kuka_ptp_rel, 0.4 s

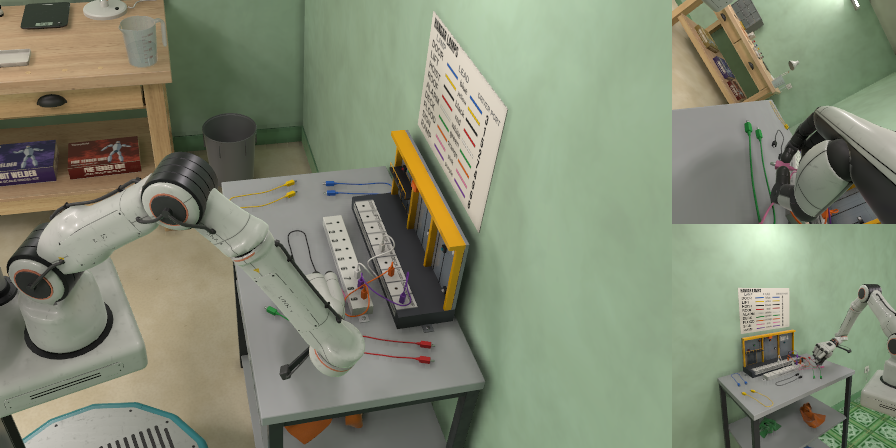R joints 39 45 100 -90 -100 38, 558 -111 847, 39 42 -82, -8 90 43, 0, tips 24 51 154, 26 79 157, 9 64 89, -14 61 79, -31 59 72. Torso joints 510. Base. Camera 66 -1074 2033, 37 66 -65, 89 -45 4

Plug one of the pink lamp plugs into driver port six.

PTP_REL {A1 1.97, A2 -1.52, A3 9.21, A4 13.26, A5 3.21, A6 -9.77}
SET_thumb({thumb_x 1.0, thumb_y 0.1, thumb_z -0.2})
SET_index({index_x -0.1, index_y -0.1, index_z -0.2})
